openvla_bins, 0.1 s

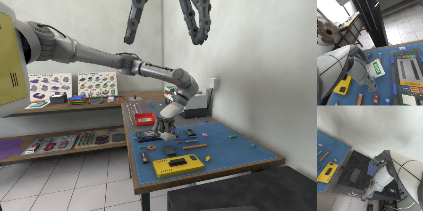R 9 -123 292, 1 97 25, 100 -2 4, 104, tips 9 -10 133, 25 112 135, 7 113 135, -11 113 131. L 23 124 717, -7 93 36, 72 -20 66, 32, tips 14 -17 124, 17 -81 124, 7 -49 68, -11 -46 60. Base. Camera 364, -2 -97 -25

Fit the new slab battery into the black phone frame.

128 128 128 128 128 128 255 128 128 128 128 128 128 128 128 128 128 128 128 126 127 133 128 114 125 41 128 128 128 128 128 128 128 128 128 128 128 128 128 128 128
